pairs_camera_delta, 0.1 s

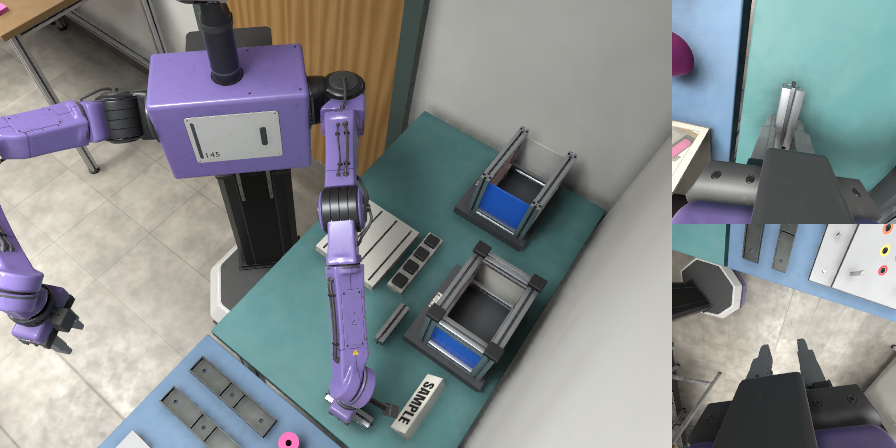R -498 208 977, -1 54 84, -20 82 -53, 38. L 29 416 1182, -1 53 85, 55 -70 45, 25. Base. Camera 1239, 1 -54 -84

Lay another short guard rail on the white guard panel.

R: position x=+0 y=+0 z=+0 | L: position x=+0 y=-3 z=-5 rotation rx=+0.1 ry=-0.1 rz=+0.1 grip=-24 | base forward=+0 left=+0 turn_left=+0.0
